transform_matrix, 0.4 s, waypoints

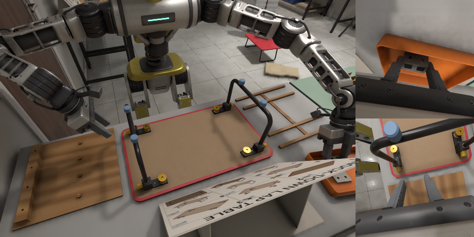R 368 -239 140, -3 42 -90, 100 6 0, 40. L 620 449 34, 43 -6 -90, 13 99 0, 50. Base. Camera 813 -124 591, -67 17 -72, 27 96 -2
right matrix: -0.052 0.998 -0.027 0.368 0.903 0.058 0.425 -0.239 0.426 -0.002 -0.905 0.140; gripper: 0.040
left matrix: -0.891 0.131 0.434 0.620 0.118 0.991 -0.058 0.449 -0.438 -0.001 -0.899 0.034; gripper: 0.050
base: 0.000 0.000 0.000

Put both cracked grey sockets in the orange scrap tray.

right matrix: -0.055 0.998 -0.023 0.368 0.904 0.059 0.423 -0.239 0.424 0.002 -0.906 0.140
left matrix: -0.892 0.121 0.436 0.619 0.109 0.993 -0.054 0.449 -0.439 0.000 -0.899 0.031; gripper: 0.068
